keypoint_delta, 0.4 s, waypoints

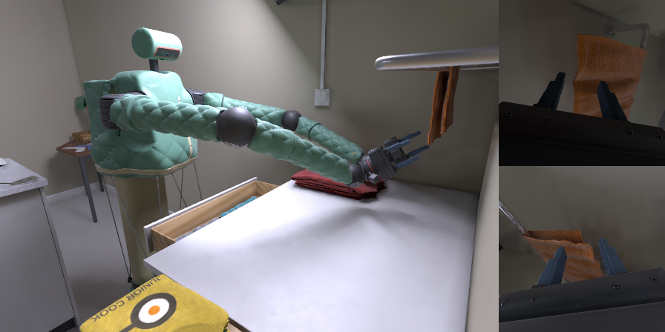R 531 241 909, 77 -52 -36, 47 85 -23, 51. L 655 243 1059, 77 -52 -36, -47 -85 23, 51. Base. Camera 1285, -1 29 96, 100 4 0

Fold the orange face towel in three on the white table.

R549500534486491496490487489 L547498534487492495490488488 B500500500
